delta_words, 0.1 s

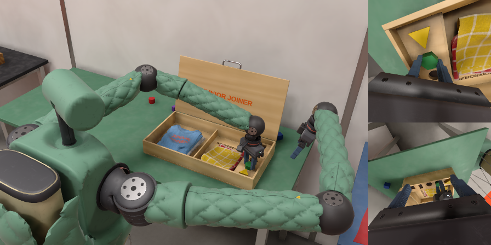R 465 960 1222, -29 94 17, -50 0 -87, 100. L 291 1101 1289, 0 100 0, -51 0 86, 37. Base. Camera 1172, 0 56 83, 100 0 0

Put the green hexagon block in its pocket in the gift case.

R right 0 L down 1 away 1 open 15 B500500500
